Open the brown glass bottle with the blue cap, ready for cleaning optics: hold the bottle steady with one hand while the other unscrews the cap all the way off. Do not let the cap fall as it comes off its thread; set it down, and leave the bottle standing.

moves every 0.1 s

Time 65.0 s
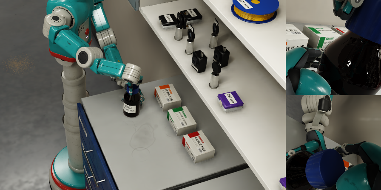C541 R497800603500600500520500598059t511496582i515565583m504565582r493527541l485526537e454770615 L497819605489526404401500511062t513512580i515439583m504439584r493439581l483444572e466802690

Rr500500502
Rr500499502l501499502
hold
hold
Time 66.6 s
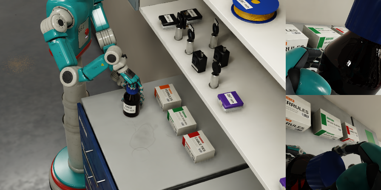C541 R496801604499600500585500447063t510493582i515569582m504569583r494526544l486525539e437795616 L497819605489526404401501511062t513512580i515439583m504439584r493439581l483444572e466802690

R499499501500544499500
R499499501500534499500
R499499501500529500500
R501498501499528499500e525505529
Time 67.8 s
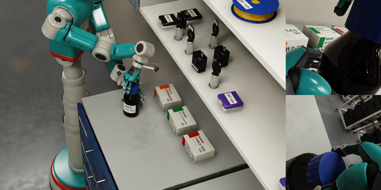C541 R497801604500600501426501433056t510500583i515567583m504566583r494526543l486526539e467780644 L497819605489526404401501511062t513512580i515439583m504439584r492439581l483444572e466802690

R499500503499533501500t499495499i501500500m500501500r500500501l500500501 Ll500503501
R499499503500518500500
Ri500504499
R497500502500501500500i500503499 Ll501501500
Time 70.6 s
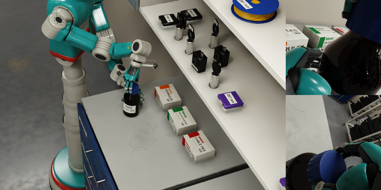C541 R497800604500600500458500409039t511508582i516557583m503558583r494526539l487526536e464788648 L497819605489526404401501511062t513512580i515439583m504440584r493439581l483444572e466802690

R498499500500443500500t504545475i497474494m500476492e473533476
R499499500499444500500t505546473i497473493m500475491r500501499l500501499e470525466
R499499500499444500500e472517468
R498499500499444500500t505546472e475510471
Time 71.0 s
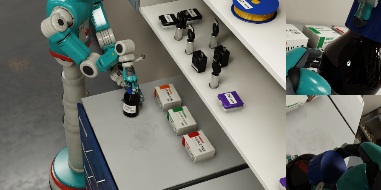C541 R496800604500600500538500407039t510508582i515556583m504557583r494527538l486526534e452799637 L497819605490526404401501511062t513512580i514439583m504439584r493439581l483444572e466802689

R499499500499445500500e474504467
R499499500500445500500
R498498499500445500500
R499498499500445499500
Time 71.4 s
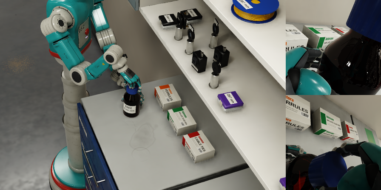C541 R496800604499600500593501464039t506508581i516556583m505557583r494527538l486527534e444800626 L497819605490526404401501511062t513512580i515439583m504439584r493439581l483444572e466802690

R499498499501445499500t511546474i497475493r499501499l500501500
R500498499501445499500
R500498499501445499500e500472475
R500498500501445499500t509547472e502465474
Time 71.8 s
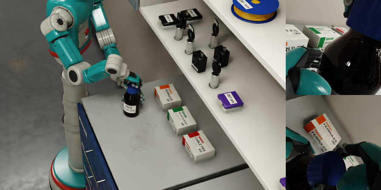C541 R496800604499600499590501543039t510507582i516555583m505556583r493528537l486528534e443792617 L497819605490526404401501511062t513512580i515439583m504439584r493439581l483444572e466802690

R500498499501445499500e510460481
R500498500501447499500
R499498501501456499500
R499498502501465499500t501545477i499476494m499479493
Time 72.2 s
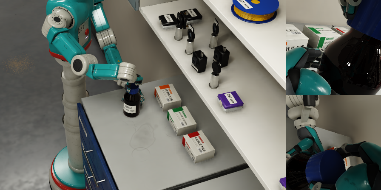C541 R497800603499600500538500593039t515507581i515556583m504556583r493528537l486528534e450776613 L497819605490526404401501511062t513512580i515439583m504440584r493439581l483444572e466802690

R498497502501479499500
R497496502500492499500t498538486i499482497m500484496
R497496502
R498495502500500500500
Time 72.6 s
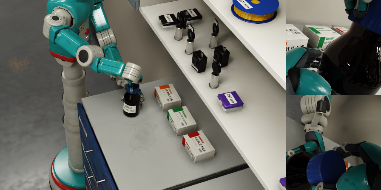C541 R497799603500600500520500598039t510508582i517557583m504557583r493528537l486528534e455769615 L497819605489526404401500511062t514512580i515439583m504440584r493439581l483444572e466802690

R498496503t503537485m500482495
hold
hold
hold
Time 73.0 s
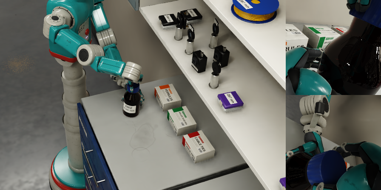C541 R497798603500600501520499598039t510508582i517557583m504558583r493528537l486528534e455768615 L497819605489526404401500511062t515512580i515439583m504440584r493440581l483444572e466802690

hold
R498491503t503534487i497482497m500483495
R497483502500501500500t503530491i497485498m500486497
R493480495500507500500t502527493i498487499m500487497 Ll501502500
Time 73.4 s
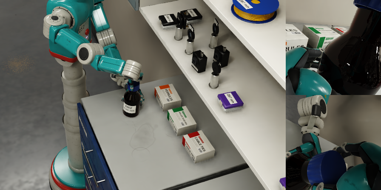C541 R497795603500600501520499598040t510508582i516557583m504558583r493528537l486528534e455766615 L497819605489526404401500511062t515512580i515439583m504440584r493440581l483444572e466802690

R487483486499515500500t502524494i499488499m500488498
R482490478499523500500t502522495i499489499m500489498
R480497474500528500500t502521496i498490499m500490498
R480503473500529500500t502520496
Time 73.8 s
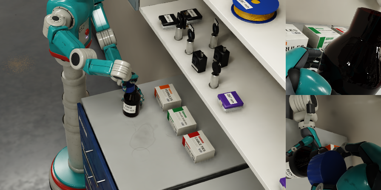C541 R491790593500600500549500587040t510507582i516557583m504558583r493528537l486528534e447769609 L497819605489526404401500511062t514512580i515439583m504440584r493440581l483444572e466802690

R481508474500529500500m500491498e474511487
R484517478500530500500t501520497i499491500
R487526483500530500500t500519497m501492499
R491531490500530500500
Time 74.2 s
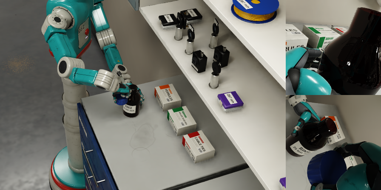C541 R485798582500600500581500558041t511507582i515558583m503558582r493528537l486528534e436777605 L497819605489526404401500511062t514512580i515439583m504440584r493440581l483444572e466802690

R495534496500530500500t500518497
R497536499499530500500
R497537499499528500500
R497538499500521500500
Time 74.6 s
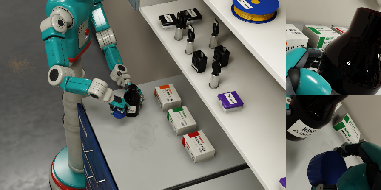C541 R483813580500600500598500519041t510507582i516558583m504559583r493528537l486528534e426789607 L497819605489526404401501511062t514512580i515439583m504440584r493440581l483444572e466802690

R498539499500513500500
R498534500500506500500
R499526501500502500500 Lt495455498l500503501
R499517502
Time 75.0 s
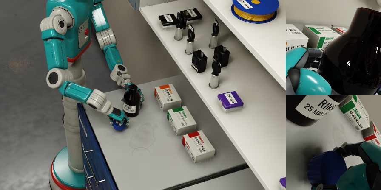C541 R483827579500600500600500506041t510507582i516558583m504559583r493528537l486528534e425794610 L497819605489526404401501511062t514512580i515439583m504440584r493440581l483444572e466802690

R499510502
R499504502 Ll500502500
hold
hold
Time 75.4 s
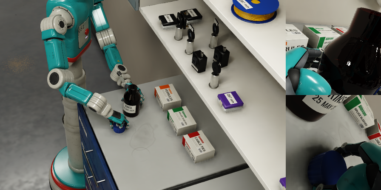C541 R483830580500600500600500507041t510507582i516558583m504559583r493528537l486528534e425795611 L497819605489526404401501511062t514512580i515439583m504440584r493440581l483444572e466802690

L499499502500500500500
hold
Rt502518497m500491499
hold
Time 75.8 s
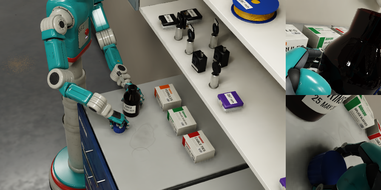C541 R483830579500600500600500507041t510507582i516558583m504559583r493528537l486528534e425795611 L497819605489526404401501511062t513512580i514439583m504440584r493439581l483444572e466802690

L499499502500500500500
hold
hold
hold
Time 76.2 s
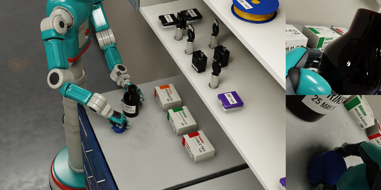C541 R483830579500600500600500507041t510507582i516558583m504558583r493528537l486528534e425795611 L497819605489526404401501511062t513512580i514439583m504440584r493439581l483444572e466802690

Rt501513499i499494500m500494500 Lt497467502i500522498m500517497r500506500
Rt500504500i500498500m500498500 Lt498491503i500507501m500505500r500502500l500501500
Rt500499500i500501500m500501500 Lt500501499i500499500m500499500r500499500l500499500
Rt500497500i500503500m500503500 Lt500503498i499497500m500497500r500497500l500497500
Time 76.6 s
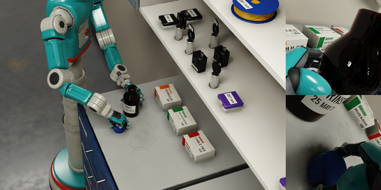C541 R483830579500600500600500507043t510506582i516558583m504559583r493528537l486528534e425795611 L497819605489526404401501511063t513515578i515439583m504439584r493439581l483444572e466802690

Rt500494500i500506500m500505500 Lt499503498i499493500m500493500r500495500l500496500
Rt500488499i500508500m500510500r500498502l500499502 Lt499509493i499481491m499481493r500482494l499482491
Rt500491500i500505500m500505500r500499504 Lt498509492i500485493m499483493r499485494
Rt500495500m500502500r500499503l500499504 Lt498505495m499489494r499490495
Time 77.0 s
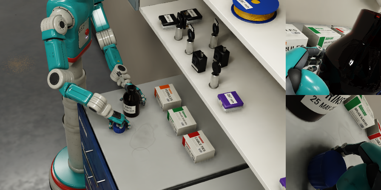C541 R483830579500600500600500507061t510496582i516567583m504568583r493527539l486527535e425795611 L497820605489526404401501511063t512520575i514423578m503423579r493424577l482429566e466802690

Rr500500502 L499498503t498499500r499496497l500495496
Rr500500501 Lt499495504l499497497
Rr500500501 Lt500495504r500498499
Rr500500501l500500501
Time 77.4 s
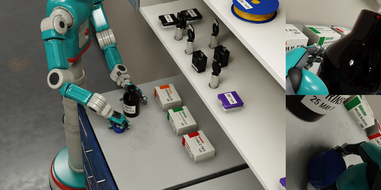C541 R483830579500600500600500507061t510495582i516566583m504567583r493527541l486526538e425795611 L497819605489526404401501511063t510519575i514420576m503420577r492420575l482425563e466802690

R499497502t500498499i500503499m500502499r500500501 L500498505t500503498i500492494m500492494r500492494l499494494
R499489502r500500501 L502497514t500506495r500492494l498492491
R499479502m501502500r500500501 L503497525e516510526
R498469501r500500501 L504494535t500504496e523510536
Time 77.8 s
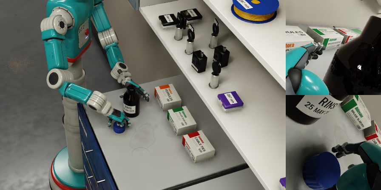C541 R483826579500600500600500507063t510494581i516569582m504568582r493527542l485526539e424794610 L498819609490526404401501511063t510523572i514413571m503413572r492413569l480418556e469805696

R497463500t500499500r500500501 L504490540e523507541
R497461498r500500501 L504486541500500501500
R496463497 L503483538t500500499
R496471497 L502484530
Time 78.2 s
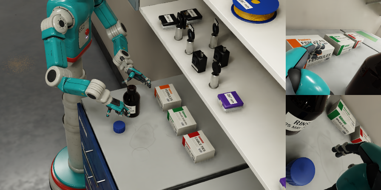C541 R482811578500600500600500507063t510493581i516569582m505569583r493527543l485526539e424789606 L500814626490527404401500511063t510525570i514412570m503412571r492412569l480417555e477807714

R497479498 L501487521
R498489499 L500493511
hold
R499499502
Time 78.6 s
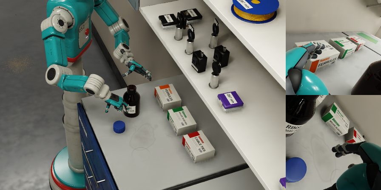C541 R481805577500600500600500507063t510493581i516569582m505569583r493527543l485526539e424786605 L500811631489526404401500511063t510525570i514412570m503412571r492412569l480417554e479807719

hold
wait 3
R499500503
hold
R499499503
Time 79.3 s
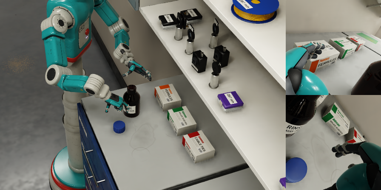C541 R481806577500600500600500507063t510493581i516569582m505569583r493527543l485526539e424786605 L500811631489526404401500511063t510525570i514412570m503412571r492412569l480417554e479807719

hold
hold
hold
hold
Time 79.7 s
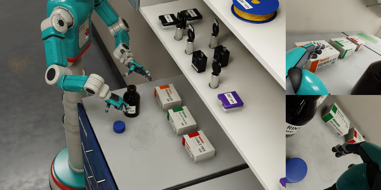C541 R481805577500600500600500507063t510493581i516569582m505569583r493527543l485526539e424786605 L500811631489526404401500511063t510525570i514412570m503412571r492412569l480417554e479807719

hold
hold
hold
hold
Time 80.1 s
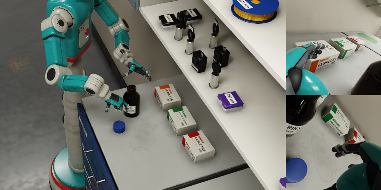C541 R481805577500600500600500507063t510493581i516569582m505569583r493527543l485526539e424786605 L500811631489526404401500511063t510525570i514412570m503412571r492412569l480417554e479807719

done
